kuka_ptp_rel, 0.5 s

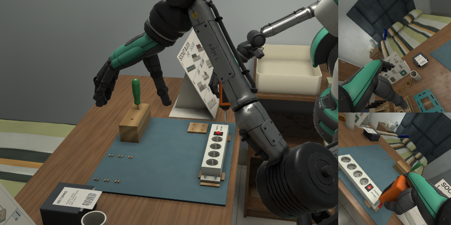R joints 40 115 -53 128 103 -26 -3, 384 -368 179, 4 7 -100, 95 31 6, 35, tips 23 14 124, 24 66 126, 7 64 125, -10 43 56, -22 42 51. L joints 93 56 -43 98 71 -105 31, 497 299 462, 0 0 -100, -100 0 0, 96, tips 15 12 123, 21 -106 124, 4 -106 125, -13 -107 122, -28 -104 102. Torso joints 300. Base. Camera 287 948 775, 20 -87 -45, -98 -20 -3

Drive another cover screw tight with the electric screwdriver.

R: PTP_REL {A1 -4.99, A2 1.29, A3 5.12, A4 1.28, A5 -13.09, A6 1.75, A7 20.43}
R: GRIP(20.8)
R: SET_thumb({thumb_x -1.5, thumb_y 0.0, thumb_z 0.1})
L: PTP_REL {A1 0.00, A2 -0.02, A3 -0.02, A4 -0.05, A5 -0.02, A6 0.02, A7 -0.02}
